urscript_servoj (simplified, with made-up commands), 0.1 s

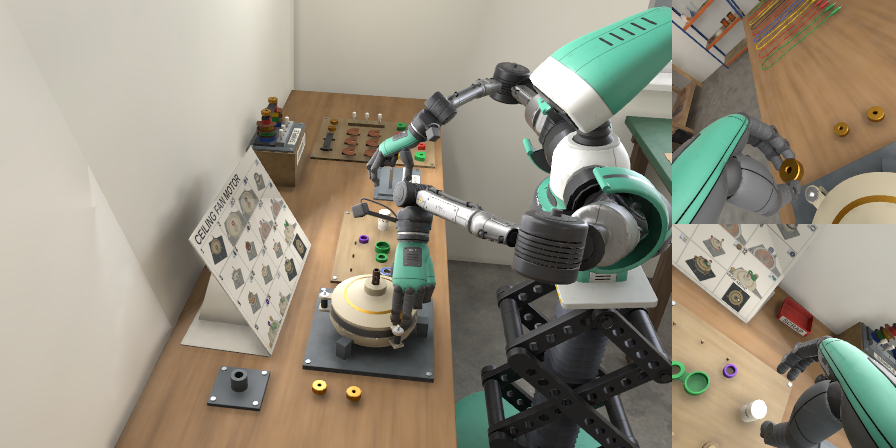R joints 107 76 -93 135 63 -73 62, 448 -216 150, 0 1 -100, 100 1 0, 56, tips 15 11 124, 24 82 125, 7 82 126, -10 40 66, -21 39 60. L joints 132 55 -125 122 85 -109 152, 414 293 136, 1 1 -100, 6 -100 -1, 18, tips 15 -30 124, 23 -65 125, 6 -62 125, -10 -43 55, -22 -42 51. Torso joints 230. Base. Camera 456 1283 926, 7 -85 -52, -99 -10 3
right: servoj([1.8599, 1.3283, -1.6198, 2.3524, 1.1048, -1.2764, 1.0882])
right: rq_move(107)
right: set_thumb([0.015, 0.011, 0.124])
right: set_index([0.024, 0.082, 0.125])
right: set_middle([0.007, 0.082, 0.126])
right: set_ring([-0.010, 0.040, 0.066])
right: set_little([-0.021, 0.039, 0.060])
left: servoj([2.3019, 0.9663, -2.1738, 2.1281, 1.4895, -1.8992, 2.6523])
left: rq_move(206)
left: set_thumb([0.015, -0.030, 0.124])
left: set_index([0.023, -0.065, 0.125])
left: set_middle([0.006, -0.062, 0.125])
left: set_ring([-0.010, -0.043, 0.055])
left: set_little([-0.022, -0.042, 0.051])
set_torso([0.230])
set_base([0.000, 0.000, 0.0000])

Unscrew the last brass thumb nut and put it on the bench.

right: servoj([1.8605, 1.3295, -1.6193, 2.3529, 1.1049, -1.2765, 1.0876])
right: rq_move(106)
right: set_ring([-0.010, 0.041, 0.066])
left: servoj([2.3756, 1.1864, -2.2253, 2.2720, 1.2073, -1.8012, 2.2068])
left: rq_move(245)
left: set_thumb([0.016, -0.047, 0.119])
left: set_index([0.022, -0.055, 0.122])
left: set_middle([0.006, -0.055, 0.122])
left: set_ring([-0.010, -0.043, 0.056])
left: set_little([-0.021, -0.041, 0.052])
set_base([0.000, 0.000, -0.0004])
